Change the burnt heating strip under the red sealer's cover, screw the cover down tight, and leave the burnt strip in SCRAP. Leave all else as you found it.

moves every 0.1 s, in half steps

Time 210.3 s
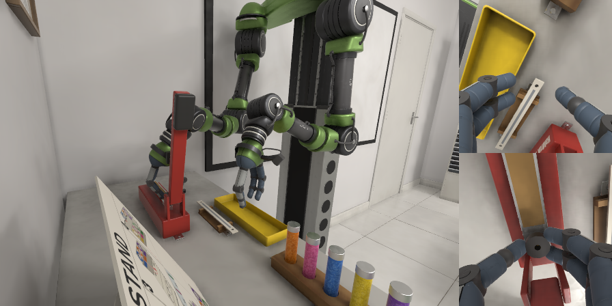C513 R456569405500600500587500550018t500483644i512517646m488517646e507524492 L515563388500600500445500417042t500530646i512471647m488471647e595532444

R500500500500444500500
R500496500498446499500
R501484502498460499500
R502470507
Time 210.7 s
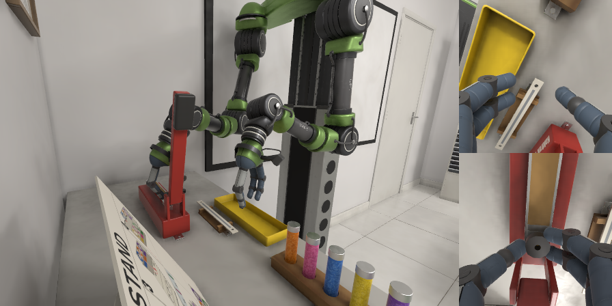C513 R456568405500600500571500571018t500483644i512517646m488517646e506525495 L514563388500600500445500417042t500530646i512471647m488471647e595532444

R507468527500498500500
R516476554500514500500
R527488591500530500500
R533500619500538500500
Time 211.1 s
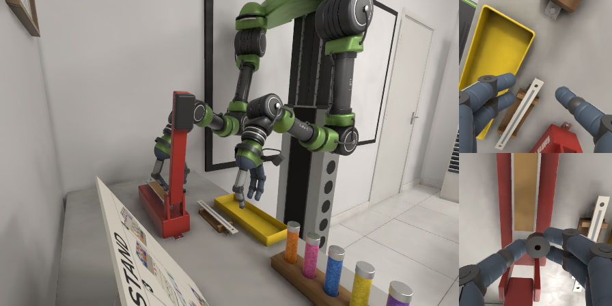C513 R458565413500600500575500566018t500483644i512517646m488517646e508527499 L514563388500600500445501417042t500530646i512471647m488471647e595532444

R536516637500542500500
R534532645500538500500
R527554641500528500500
R521572631
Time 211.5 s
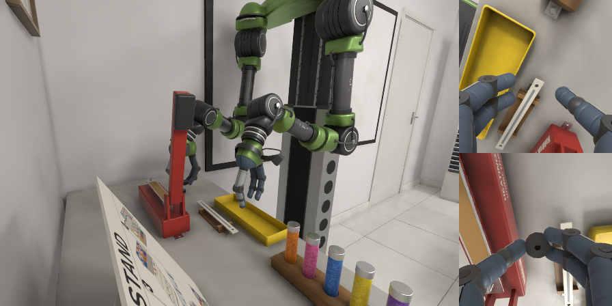C513 R463570434500600499586500551018t500483644i512517646m488517646e516532516 L514563388500600500445500417042t500530646i512471647m488471647e595532444

R514588614
R511596594
R507592564502500501500
R506582537
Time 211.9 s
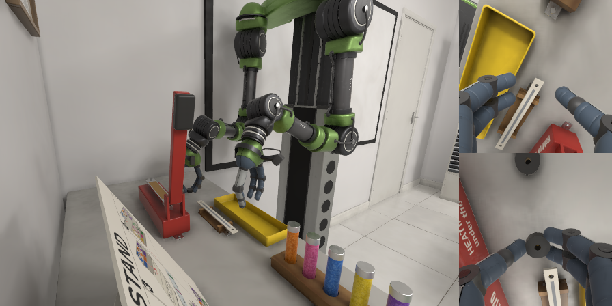C513 R464584448500600500587500549018t500483644i512517646m488517646e523533530 L514563388500600500445500417042t500530646i512471647m488471647e595532444

R504560516
R503542505
hold
hold
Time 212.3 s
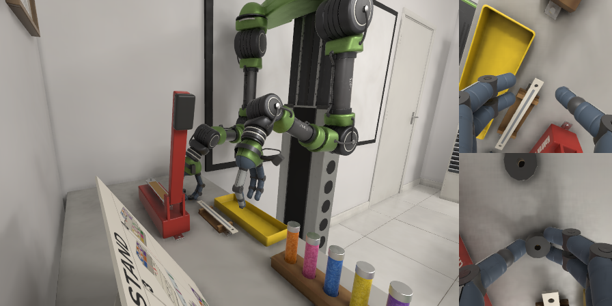C513 R465591449500600500587500549018t500483644i512517646m488517646e524533532 L514563388500600500445500417042t500530646i512471647m488471647e595532444

hold
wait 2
R501500502500502500500t500506498i500495498m500495498
R499500502500504500500t500501500i500499500m500499500
R500500500500502500500t500498500i500502500m500501500
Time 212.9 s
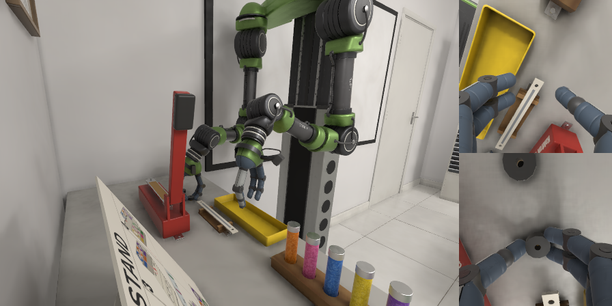C513 R465591449500600500587500549019t500482645i512518646m488518646e524533532 L514563388500600500445500417042t500530646i512471647m488471647e595532444

R502494501500500500500t500497500i500503500m500502500
R502474501500498500500t500497500i500504500m500504500
R500448500t500492500i500508500m500509500
R490420491500496500500t500486500i500514500m500515500
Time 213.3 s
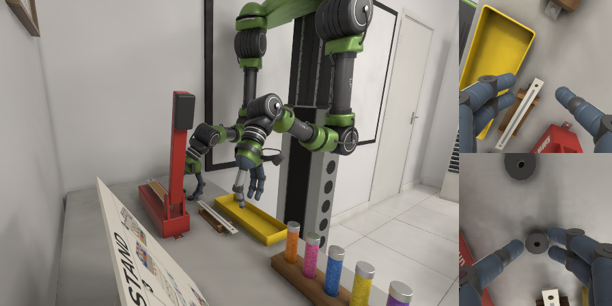C513 R465588449500600500587500549028t500477645i512522646m488522646e524533532 L514563388500600500445500417042t500530646i512471647m488471647e595532444

R479402479500494500500t500487500
R461396462500492500500t500491501
R447402446500490500500i500504500
R432422431500490500500
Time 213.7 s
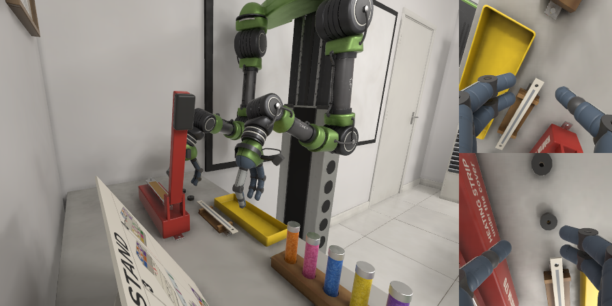C513 R460574444500600500586500552053t500464646i512534646m488534646e520533525 L514563388500600500445500417042t500530646i512471647m488471647e595532444

R424442423500492500500
R422466422500494500500
R429484428
R441494442
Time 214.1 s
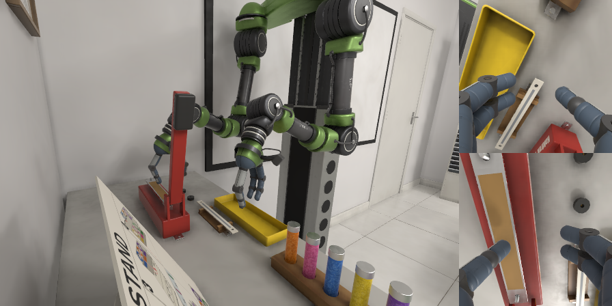C513 R448567433500600500584500555054t500464646i512535646m488535646e511531512 L514563388500600500445500417042t500530646i512471647m488471647e595532444

R456498457
R472502473
R487504486
hold
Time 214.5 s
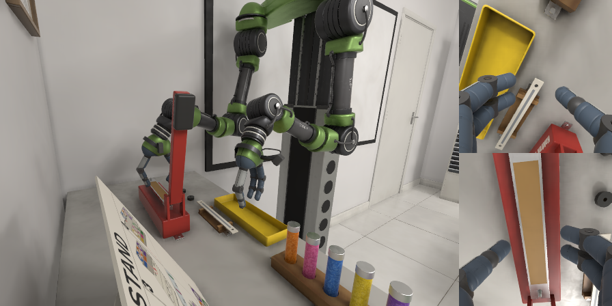C513 R443567427500600500583500555054t500464646i512535646m488535646e506528506 L514563388500600500445500417042t500530646i512471647m488471647e595532444

R500504500
hold
hold
hold
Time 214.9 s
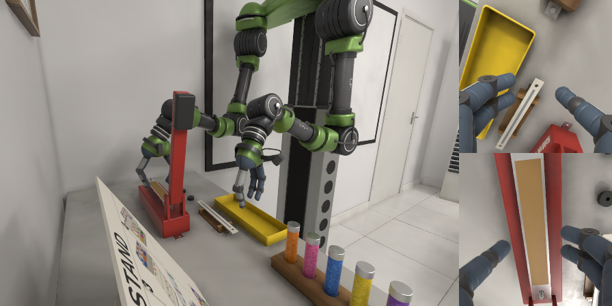C513 R443568427500600500583500555054t500464646i512535646m488535646e506528506 L514563388500600500445500417042t500530646i512471647m488471647e595532444

hold
R501514502t500509500i500492500m500492500 L501498502498500501500
R501530502t500512500i500488500m500488500
R501540502t500513500i500488500m500488500
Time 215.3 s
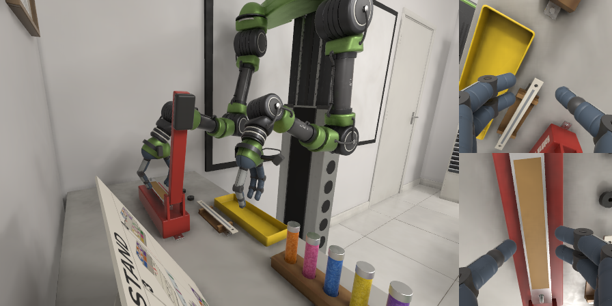C513 R443570427500600500583500555037t500472646i512527647m488527647e507529506 L514563388500600499445500417042t500530646i512471647m488471647e596532444

R501538502t500505499 L501500502500500500500
R501526502t500506498i500497499m500497499 L500500500502500499500
Rt500501500i500497500m500497500
Rt500505499i500497499m500497499
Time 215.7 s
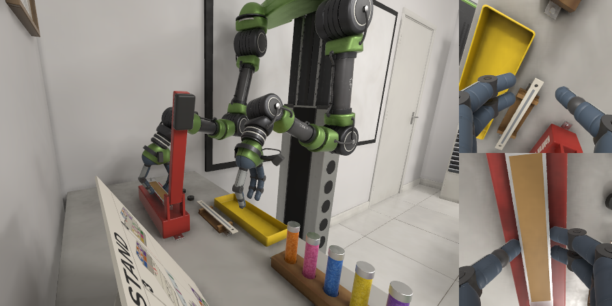C513 R443574427500600500583500555030t500476645i512523646m488523646e507529507 L514563388500600500445501417042t500530646i512471647m488471647e595532444

Rt500511497i500492498m500492498
Rt500517494i500488496m500488496 L501498502
hold
R501490502
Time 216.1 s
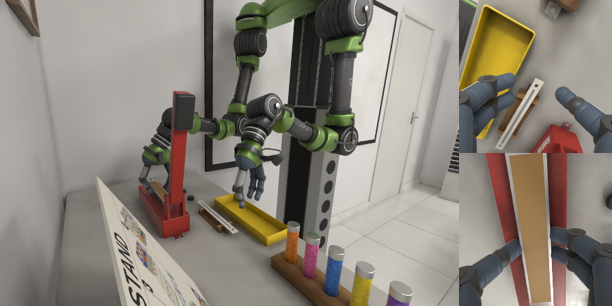C513 R443575427500600500583500555027t500478645i512522646m488522646e507529507 L514563388501600501445501417042t500530646i512471647m488471647e595532444

R501478502
R500462500
R501452502
R508452508
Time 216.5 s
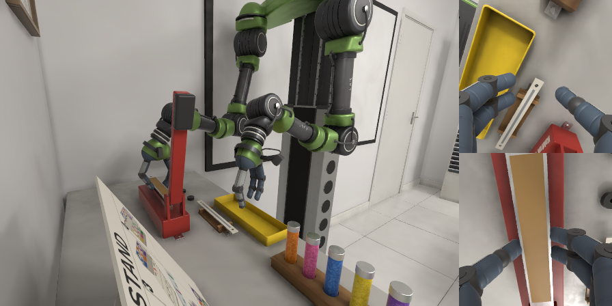C513 R443570427500600500583500555027t500478645i512522646m488522646e507529506 L514563388501600501445501417042t500530646i512471647m488471647e595532444

R519458522 L499498504
R539468546 L480500519500504500500
R557474570 L458502540500510500500
R569484596500502500500 L430502565500516500500
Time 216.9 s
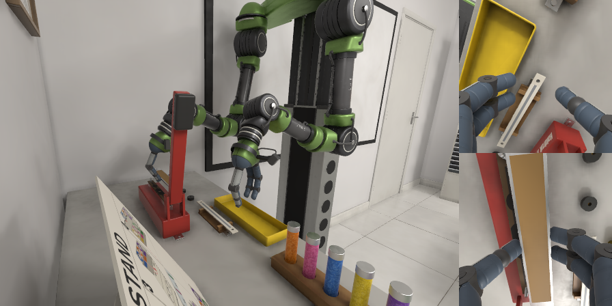C513 R448565433500600500583500555027t500478645i512522646m488522646e510530511 L511564391501600501443501418042t500530646i512471647m488471647e595532443

R569490615500506500500 L410502583499520502500
R556500632500512500500 L398504596499524502500
R539510642500520500500 L391504600499526502500
R521518647501524498500 L388506602500526500500
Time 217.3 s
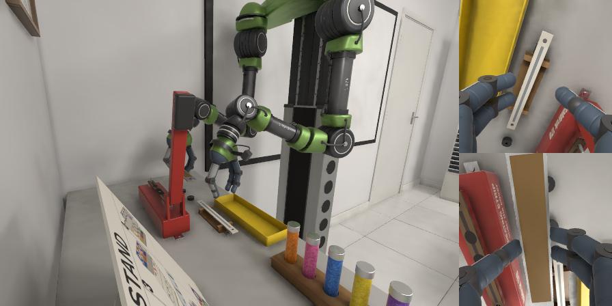C513 R456565453500600499587501550027t500478645i512522646m488522646e521533526 L496564404500600500433500426042t500530646i512471647m488471647e589533439

R510522648501526498500 L388506604500526500500
R505522645501526498500 L388506604500526500500
R503522638502526501500 L388504602501526502500
R504520618502522501500 L387504599501526502500
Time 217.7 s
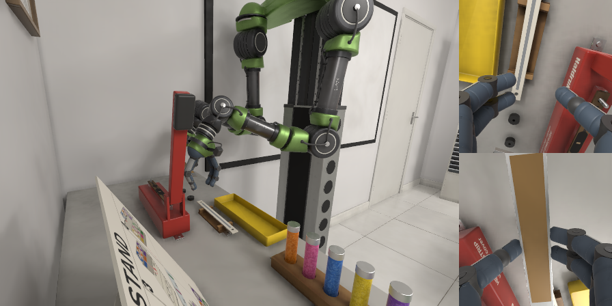C513 R457569474500600499593500537027t500478645i512522646m488522646e532532539 L478565419501600499424500436042t500530646i512471647m488471647e576533437

R505516595502518501500 L383504592501526502500
R504510561502512501500 L374508571502520501500
L368510542502516501500
L368512511
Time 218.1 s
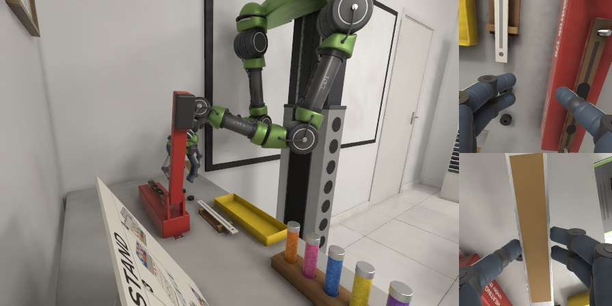C513 R457571484500600500595500531027t500478645i512522646m488522646e539531543 L459567430501600500417501444042t500530646i512471647m488471647e560530438

L379512489
L402510479
L429506480
L458506486
